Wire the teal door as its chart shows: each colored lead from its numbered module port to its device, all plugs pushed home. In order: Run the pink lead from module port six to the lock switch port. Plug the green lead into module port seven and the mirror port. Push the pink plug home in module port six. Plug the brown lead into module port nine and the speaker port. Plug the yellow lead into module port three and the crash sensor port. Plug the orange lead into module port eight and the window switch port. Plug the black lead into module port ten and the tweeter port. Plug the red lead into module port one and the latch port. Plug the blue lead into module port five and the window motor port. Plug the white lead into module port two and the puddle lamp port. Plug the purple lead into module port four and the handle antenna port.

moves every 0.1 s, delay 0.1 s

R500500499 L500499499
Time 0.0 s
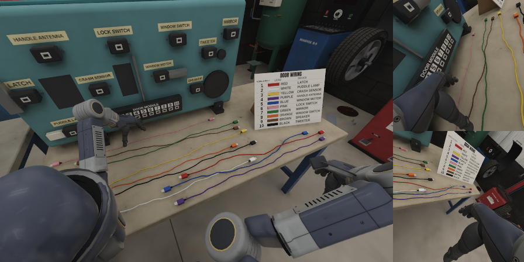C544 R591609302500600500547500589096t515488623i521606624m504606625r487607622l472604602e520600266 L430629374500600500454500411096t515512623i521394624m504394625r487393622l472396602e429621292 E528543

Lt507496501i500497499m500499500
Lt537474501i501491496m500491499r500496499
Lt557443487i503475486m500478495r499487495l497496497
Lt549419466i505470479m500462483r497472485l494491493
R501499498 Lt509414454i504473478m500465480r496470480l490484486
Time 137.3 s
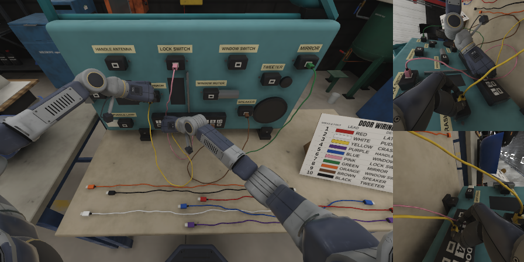C549 R470644380498570571400501496003t517533624i516559625m506545563r490543556l478542551e551612294 L452603381498574567400500498003t516467625i516442626m507455563r490457556l478458551e389567283 E500548

hold
R504500510 L499500509
hold
hold
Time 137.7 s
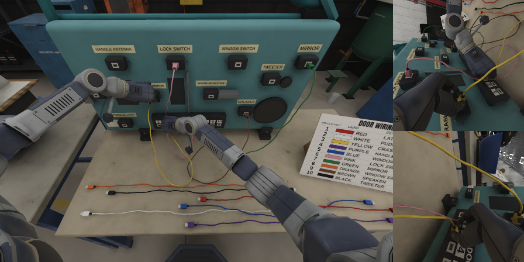C549 R470644380496570571400499496003t518533624i516559625m506545563r490543556l478542551e552612293 L452603381499574567400501498003t515467625i516442626m507455563r490457556l478458551e389567283 E500548

R503500505501501498500
R502500501501501495500
R502501503 Lt503468486
R503500505500500499500
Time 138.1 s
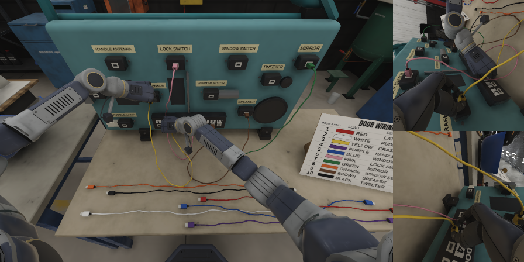C549 R470644379500570572400504496004t517533624i516559625m506545563r490543556l478542551e551612293 L452603381499574567400501498003t516467625i516442625m507455563r490457556l478458551e389567282 E500548

R504500507
R504500509
R503500510501501498500
R503501510501501496500
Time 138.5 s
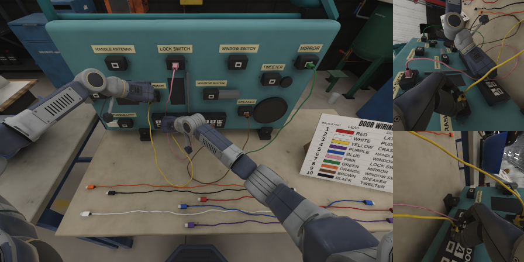C549 R470644380500570571400504496003t517533624i516559625m506545563r490543556l478542551e551611294 L452603381499574567400501498003t516467625i516442626m507455563r490457556l478458551e389567283 E500548

R504502509501501496500
R504502508501500497500
R505501507500500501500
R506500506500501505500
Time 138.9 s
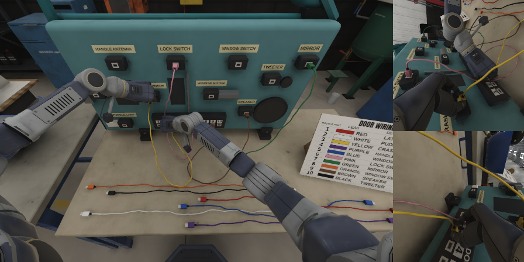C549 R470644381503570572400509495003t518533624i516559625m506545563r490543556l478542551e550610295 L452603381499574567400501498003t516467625i516442626m507455563r490457556l478458551e389567283 E500548

R505499506500501507500
R505499507501501507500
R503500507501501502500
R502500506501501497500
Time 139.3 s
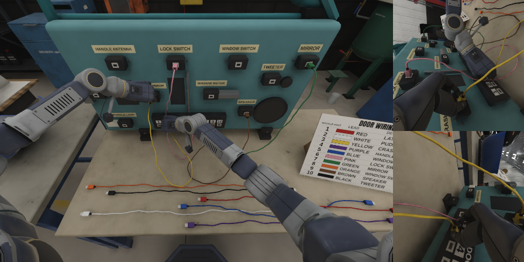C549 R471644381497570571400500496003t517534624i516559625m506545563r490543556l478542551e551611293 L452603381499574567400501498003t516467625i516442626m507455563r490457556l478458551e389567283 E500548

hold
R503500507
hold
hold
R503500503 L500500504
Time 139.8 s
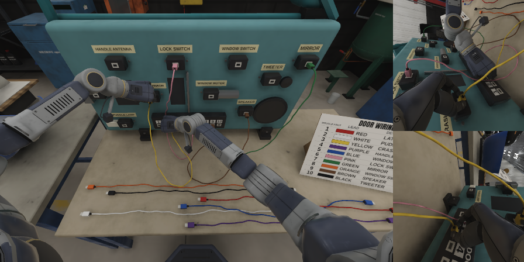C549 R470644381499570571400503496003t517533624i516559625m506545563r490543556l478542551e551611294 L452603381499574567400501498003t516467625i516442625m507455563r490457556l478458551e389567283 E500548

R502499499 L501500499
R502499498500500499500 L502500497
R501499497 L502499497
L502499497
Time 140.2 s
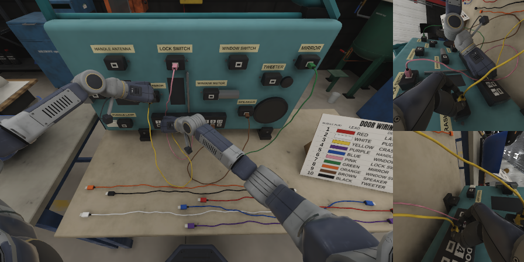C549 R470644379500570571400504496004t517533624i516559625m506545563r490543556l478542551e551612292 L452603379499574568400501497003t515467625i516442626m507455563r490457556l478458551e388567279 E500548

hold
Lt505467485
hold
hold
R501499498 L502499499
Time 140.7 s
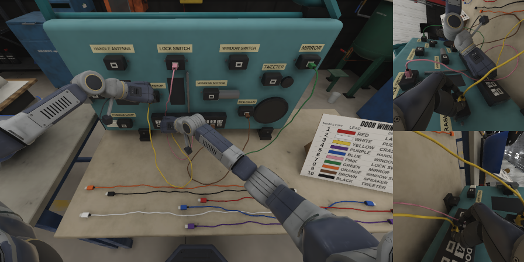C549 R470644378500570571400504496004t516533624i516559625m506545563r490543556l478542551e551612291 L452603378499573568400501497003t515467625i516442626m507455563r490457556l478458551e388567278 E500548

R501499500 L502499500t504475490i504523490
R501500501t501523491i504477490m500500502r500499502l500499501 L502499501t501491498i501508498
R501500501t500509497i502493497m500499507r500498506l500499503 L502500501t499501500i499499500
R501500501t499498500i499504500r500498509l501497506 L501500501t499502500i498498500
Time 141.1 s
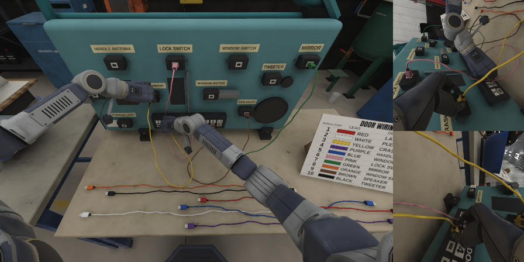C549 R470644379500570572400504496004t517533624i518559626m506544566r490542558l478541552e551611292 L452603379499574568400501497006t515469625i516441626m507455563r490457556l478458551e388567280 E500548

Rt498497500i497505500m500499508l501498507 Lt500502499i499497499
R501499499t498497500i498504500m500499504r500499504 L501499500t500503499i499496499
R501496496t499497500m500500502r500500502 L501497496t500504500i499495500m500501505r500501504l501502504e499496499
R501493489t500499500m500501502 L501493489t500502500m500501504l500501503e495492494
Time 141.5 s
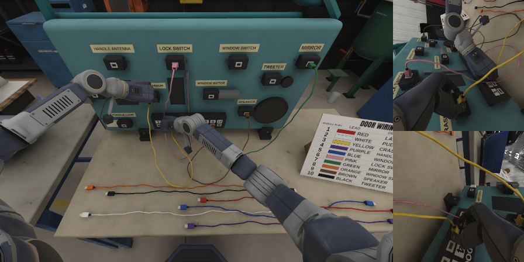C549 R470644379500570571400504496009t515530624i515564626m506543573r490540565l479539559e551611291 L452603378499574568400501497011t515472624i515436625m507456564r490458557l478459552e388567279 E500548

R501490480i500499500 L501490482t501500500m500501507r500502507l501502505
R502489469i500499500 L501488473t500499500r500500504l500500503
R502487460 L501488466t500499500m499499504r500500504l500500503
R501489452 L501490460500498500500i500501500m499499503r500500502l500500502e485486473
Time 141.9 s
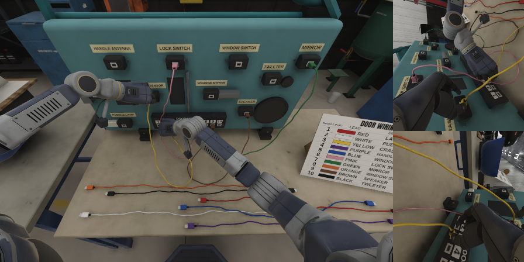C549 R471639367500570572400504496010t515529624i515564626m506544574r490540566l479539559e555617285 L452598368499573568400501497012t515472625i515434626m507457571r490459563l478460557e383563272 E500548

R502490448500501500500e504510486 L501492457500496500500m500500502r500500502e486480470
R502491446500502500500e505518472 L500493456500492500500m500500502r500500502l501500501e488472468
R503491448500503500500t500497500i500504500 L500493456500488501500t500502500i500498500m500500502l501500501
R503492450500507500500 L499495457500485501500r500501501e496462470
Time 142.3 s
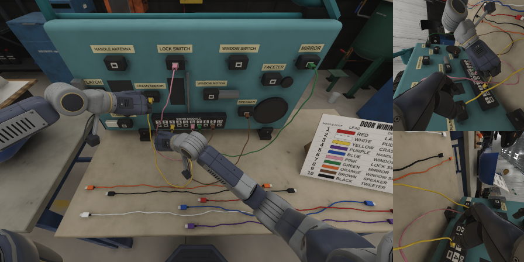C549 R472635344501570572400504498011t515529624i515564626m506544574r490540566l479539559e557626273 L452595350490573568401500485012t515473624i515434626m506456573r490459566l479460558e378550257 E500548

R503493454500511500500 L498498458499483500500t500501500l500501501e498474473
R505495460500515500500 L496500462499482500500e497490478
R506495465500517500500 L493502467500481500500e496505484
R509497471500517500500 L489505473501480500500e495515489
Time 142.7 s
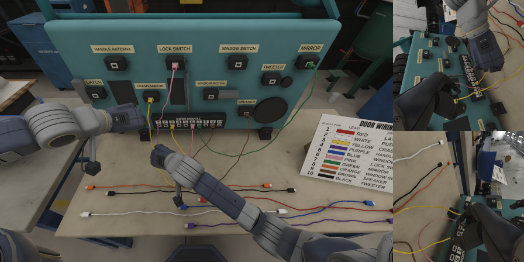C549 R474633327515570570402503519014t515526624i515567626m506544574r490540566l479539559e555631263 L449595333473573563408500460014t515474625i515433626m506456574r490460566l478461559e376545247 E500548

R513498476500517500500 L486508476501480500500
R518500481500518500500 L483511480500481501500
R523501484501518500500 L481514483500481501500
R528503487501518500500 L478517485500481501500
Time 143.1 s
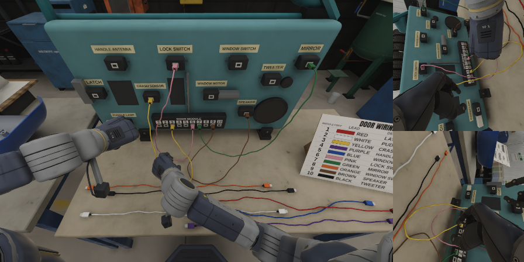C549 R482633319533570564410502544014t515526624i515567626m506544574r490540566l479539559e554632257 L441600324456572553424500435014t515474624i515433626m506456574r490460566l478461559e375554244 E500548

R532505489500518500500 L475520487500481501500
R537507492500517500500 L473523490500481501500
R542508495500517500500 L471525493500481501500e500523495
R547509496500517500500 L470527495500482501500e501523492
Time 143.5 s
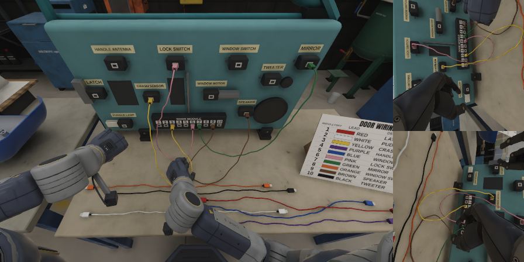C549 R498635315548570553424501565014t515526624i515567626m506544574r490540566l479539559e557634246 L428610319442572538445500417014t515474624i515433626m506456574r490460566l478461559e375565241 E500548

R550510497501516500500 L469529496500483501500e503522491
R551511498501515500500 L470529497500483501500
R551512499500515500500 L471528497500484501500
R552512501500514500500 L472528498500485501500
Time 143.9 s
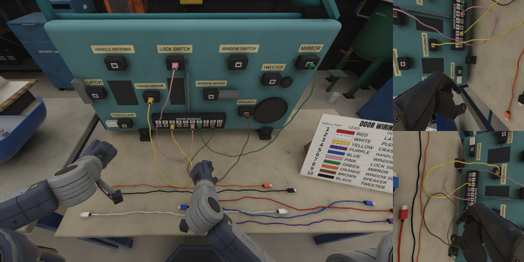C549 R520640314558570541442501581014t515526624i515567626m506544574r490540566l479539559e559634225 L414623318434572522468500405014t515474624i515433626m506456574r490460566l478461559e376575237 E500548

R552513502501513500500 L472528500500486501500
R552514501501513500500 L474528500500487501500
R552514501500513500500 L475528500500487501500
R551514502500513500500 L476529500501488500500e505515498
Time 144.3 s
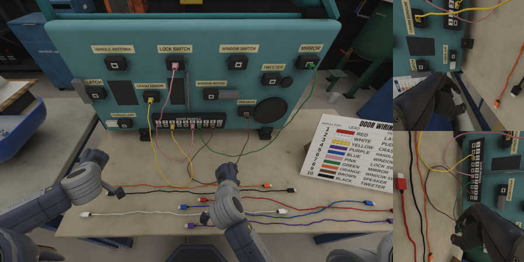C549 R543646315565570529459501591014t515526624i515567626m506544574r490540566l479539559e557630211 L402636317430571508488499401014t515474624i515433626m506456574r490460566l478461559e378583235 E500548

R551515504501513500500 L476529500501489500500
R550518505501514500500 L477530499500492500500
R549519506500514500500 L478532499500495500500
R545521507500515500500 L480533499
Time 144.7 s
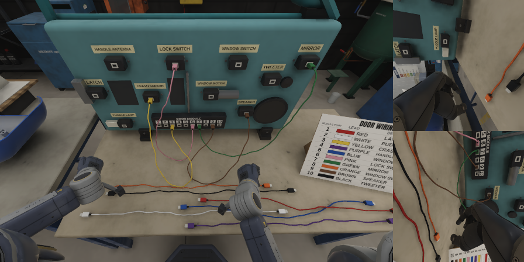C549 R565654317569570515479500598014t515526624i515567626m506544574r490540566l479539559e553629209 L391650317429571499501500400014t515474624i515433626m506456574r490460566l478461559e380589233 E500548

R540522509501515500500 L482533499500499500500
R529518508501512500500 L488527499e503507499
R518513506500508500500 L493519499e502505500
R509506502500504500500 L497510498e501502500
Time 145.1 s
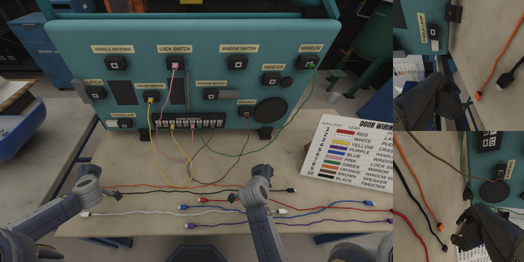C549 R578662320571570502497500600014t515526624i515567626m506544574r490540566l479539559e552632216 L385662317429571498502499400014t515474624i515433626m506456574r490460566l478461559e382592232 E500548

R503501500 L499502498
hold
hold
R499507499500501500500 L502506500501497500500
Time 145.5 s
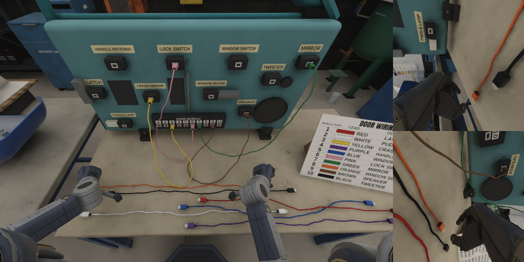C549 R579662320571570502498500600014t515526624i515567626m506544574r490540566l479539559e552632216 L385663317429571498502499400014t515474624i515433626m506456574r490460566l478461559e382592232 E500548

R498514499500502501500 L502514500501494501500
R497519499500502501500 L502519500500494501500
R498521498501502500500 L502520500500495500500
R499518498 L502517500
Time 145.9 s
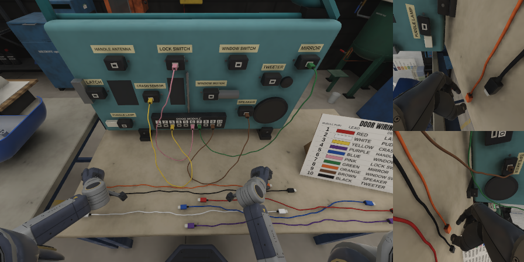C549 R578670320571571499501500600014t515526624i515567626m506544574r490540566l479539559e552632217 L385671317430571493510500401014t515474624i515433626m506456574r490460566l478461559e385599234 E500548

R500512499500500500500 L501511499
R501506499 L501505499
hold
hold
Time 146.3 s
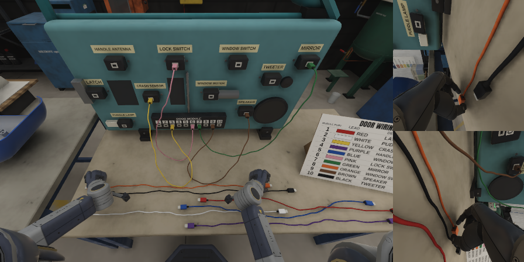C549 R578674320571571499501500600014t515526624i515567626m506544574r490540566l479539559e552632217 L385674317430571492511500401014t515474624i515433626m506456574r490460566l478461559e387601235 E500548

Rt500505500i500495500 Lt500495500i500506500
Rt500506500 L500500499t500494500i500507500
Ri500494500 Li500507500
Rt500505500i500494500 Lt500495500i501507500
Rt500504500i500494500 Lt500499499i500504499
